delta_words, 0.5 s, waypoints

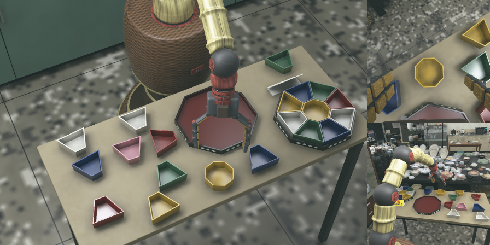R 100 1500 1074, -2 92 -39, -100 0 5, 132. Camera 2439, -1 79 62, 100 1 0

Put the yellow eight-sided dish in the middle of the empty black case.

R down 59 away 1
